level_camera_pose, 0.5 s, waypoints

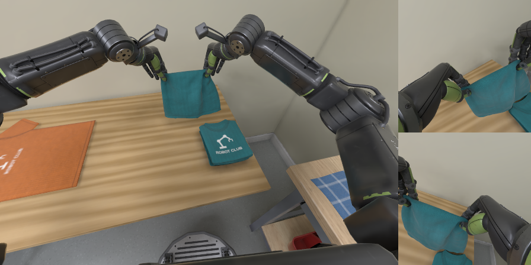R 24 296 539, -32 94 14, -9 -18 98, 2, tips 12 36 125, 18 54 126, 4 54 126, -13 47 122, -27 49 110. L -127 297 520, 29 94 19, 9 17 -98, 3, tips 15 -35 125, 21 -52 126, 4 -52 126, -13 -47 121, -28 -49 109. Base. Head -5 50. Camera 593, 0 77 64, 100 0 0
R506574385468594514491482598002t500500500i500500500m500500500r500500500l500500500 L468574380529594519509517402003t500500500i500500500m500500500r500500500l500500500 B500500500 E500500

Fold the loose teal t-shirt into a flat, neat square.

R505574385469594514491482598000t505523491i501484494m501494497l500501500 L467575380529594519509517402000t502474491i498515494m500507496 B582598535
